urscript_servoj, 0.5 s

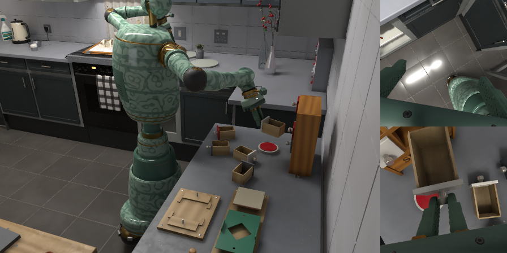R joints 92 107 -101 124 -154 95 -115, 299 -578 158, 16 -44 -89, -94 -34 0, 14. L joints 53 113 -33 129 131 -89 51, 329 438 327, 34 -1 -94, -1 -100 1, 110. Torso joints 384. Base. Camera -564 -1578 807, 41 79 -46, 89 -46 -2
servoj([1.6137, 1.8608, -1.7579, 2.1729, -2.6827, 1.6555, -1.9994]) # right
rq_move(222) # right
servoj([0.9241, 1.9764, -0.5758, 2.2522, 2.2938, -1.5606, 0.8916]) # left
rq_move(0) # left
set_torso([0.384])
set_base([0.000, 0.000, 0.0000])

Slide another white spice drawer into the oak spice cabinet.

servoj([1.5970, 2.0970, -1.8059, 2.2928, -2.7540, 1.2458, -2.1838]) # right
rq_move(255) # right
servoj([0.9226, 1.9751, -0.5733, 2.2513, 2.2942, -1.5621, 0.8927]) # left
set_base([0.000, 0.000, 0.0006])
